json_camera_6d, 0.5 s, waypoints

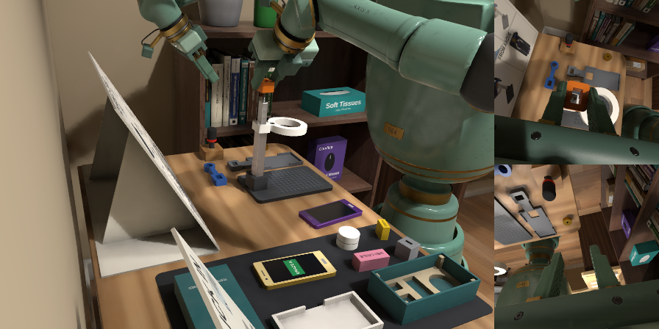R -91 -218 1003, 50 65 57, -41 -40 82, 36. L 35 -163 813, -31 44 84, 91 -12 40, 27. Base. Camera 432, 5 -91 -42
{"right": {"position": [-0.091, -0.218, 1.003], "rotation": [-0.759, 0.647, -0.066, -0.413, -0.400, 0.818], "gripper": 0.036}, "left": {"position": [0.035, -0.163, 0.813], "rotation": [-0.277, -0.890, 0.362, 0.908, -0.119, 0.401], "gripper": 0.027}, "base": [0.000, 0.000, 0.000]}

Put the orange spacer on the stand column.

{"right": {"position": [-0.091, -0.218, 1.004], "rotation": [-0.759, 0.647, -0.066, -0.413, -0.400, 0.818], "gripper": 0.036}, "left": {"position": [0.035, -0.153, 0.816], "rotation": [-0.277, -0.893, 0.356, 0.905, -0.118, 0.410], "gripper": 0.016}, "base": [0.000, 0.000, 0.000]}
